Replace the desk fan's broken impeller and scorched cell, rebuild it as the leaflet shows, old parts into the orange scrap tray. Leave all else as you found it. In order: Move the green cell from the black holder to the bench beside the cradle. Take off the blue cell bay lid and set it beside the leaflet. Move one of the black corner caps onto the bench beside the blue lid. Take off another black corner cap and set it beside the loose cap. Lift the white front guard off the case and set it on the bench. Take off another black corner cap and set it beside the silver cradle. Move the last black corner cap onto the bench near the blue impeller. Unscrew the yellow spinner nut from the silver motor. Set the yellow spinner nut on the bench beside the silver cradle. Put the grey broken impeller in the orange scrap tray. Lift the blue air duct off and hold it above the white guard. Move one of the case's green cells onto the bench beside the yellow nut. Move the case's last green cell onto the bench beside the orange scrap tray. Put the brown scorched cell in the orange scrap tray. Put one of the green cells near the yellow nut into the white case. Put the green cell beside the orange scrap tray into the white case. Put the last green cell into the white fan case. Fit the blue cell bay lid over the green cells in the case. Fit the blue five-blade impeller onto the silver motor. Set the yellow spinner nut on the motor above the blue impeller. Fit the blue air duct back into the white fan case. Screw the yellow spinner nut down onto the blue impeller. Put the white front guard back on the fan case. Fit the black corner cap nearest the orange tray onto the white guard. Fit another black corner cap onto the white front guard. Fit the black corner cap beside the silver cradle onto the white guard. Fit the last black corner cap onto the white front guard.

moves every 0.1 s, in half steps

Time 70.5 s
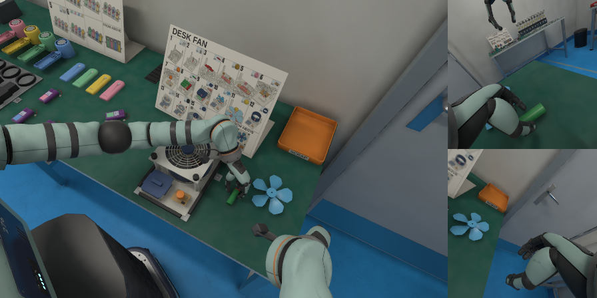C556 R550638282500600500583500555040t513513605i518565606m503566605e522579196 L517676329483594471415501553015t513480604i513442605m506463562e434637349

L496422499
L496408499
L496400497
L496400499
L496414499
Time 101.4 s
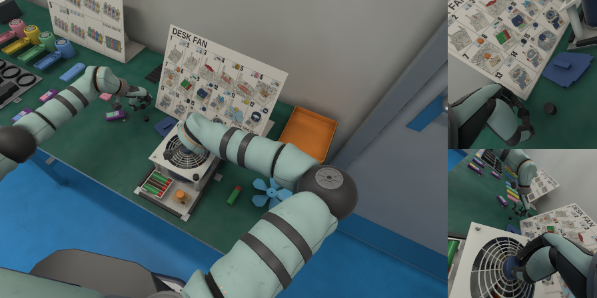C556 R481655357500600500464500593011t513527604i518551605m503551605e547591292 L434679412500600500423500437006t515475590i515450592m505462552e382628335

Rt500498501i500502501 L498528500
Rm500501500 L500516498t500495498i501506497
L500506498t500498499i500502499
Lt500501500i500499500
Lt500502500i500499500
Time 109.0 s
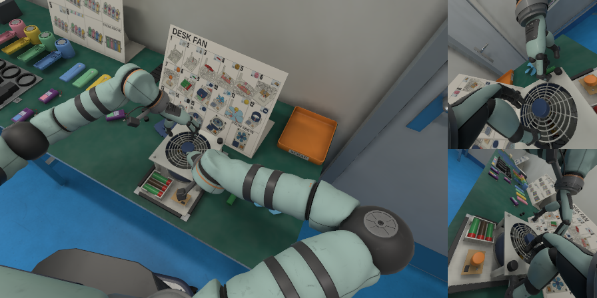C556 R489655333500600500459500591032t513509592i513570593m505537562e558587273 L477649362500600500400500504052t513493604i517429605m503428605e391624335

R496498497 L520516473
L506528487498504498500
L499520496
L496506497500500500500
hold
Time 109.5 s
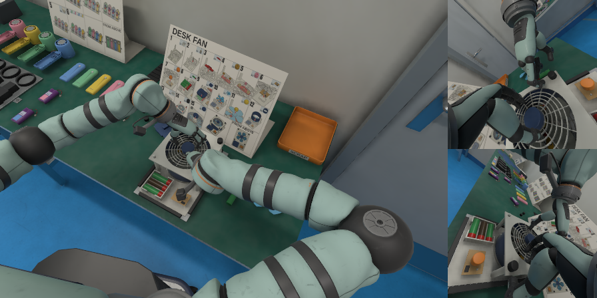C556 R489656333500600500459500591035t513507593i513571593m505537562e558587274 L481654357500600500401500511052t513493604i517429605m503428605e394627333

L498496498
hold
L498496498
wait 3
L496512497
L496526497t500497500i500503500m500503500
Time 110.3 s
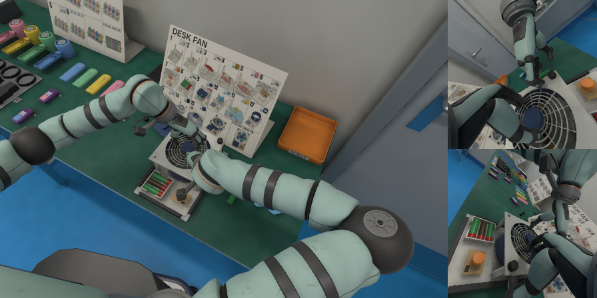C556 R489656333500600500459500591035t513507593i513571593m505537562e558587274 L481655357500600500401500511052t513493604i517429605m503428605e394627333

L498518500t500495500i500505500m500505500
hold
Lt500495500i500505500m500505500
Lt500496500i500505500m500505500
Lt499496500i500505500m500505500
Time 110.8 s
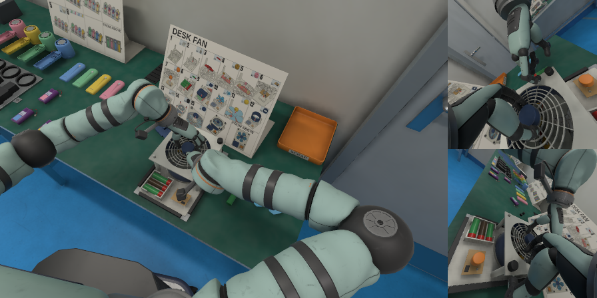C556 R489656333500600500459500591035t513507593i513571593m505537562e558587274 L481658357500600500401500511040t513487604i517435605m503435605e394629333

Lt499496500i500505500m500505500
Lt500501500i500505500m500505500
Li501500500m500505500
Lt500495499i500503499m500501499
L496498497t501485498i500507499m500501499
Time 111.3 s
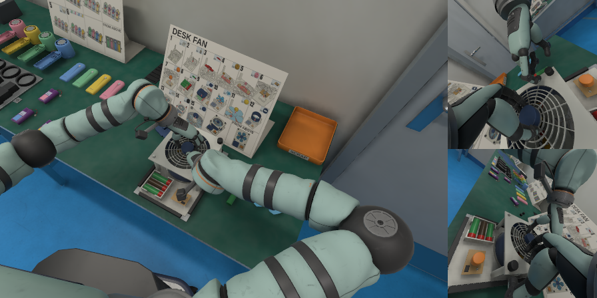C556 R489656333500600500459500591035t513507593i513571593m505537562e558587274 L481658357500600500401500511036t513487605i518439605m503440605e394629333

Lt501482497i500509498m500502499
Lt501485497m500504499
L498502498t501485497i499511498m501506499
L498508498t501485497
Lt501483497i499512498
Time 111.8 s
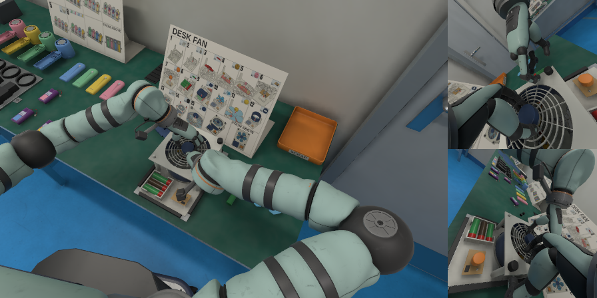C556 R489656333500600500459500591035t513507593i513571593m505537562e558587274 L481658357500600500401500511033t513484604i518439605m504440605e393629332

Lt502481496i500513497m500506498
Lt502479495i500514496m500507498
hold
Rt500502499i500497498
Rt501509498i501492498 Li499513497
Rt500506499i500498500
Rt500508498i501494498m500500498
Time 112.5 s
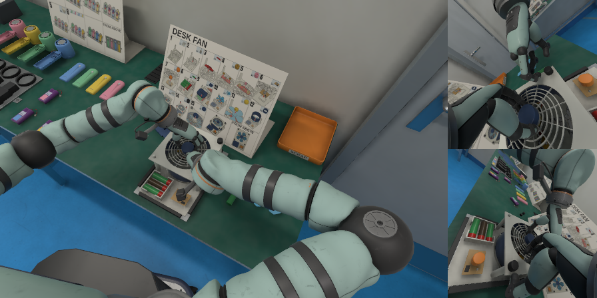C556 R489656333500600500459500591026t514513591i513566592m505537562e558587274 L481658357500600500401500511032t512484604i518440605m503440605e394629332

Rt500500499i501496500m500500501
Rt501503499i501495499m500500501
Rt500502500m500500501
Ri500498500
Rt500502500
Rt500502499i500496499m500500499
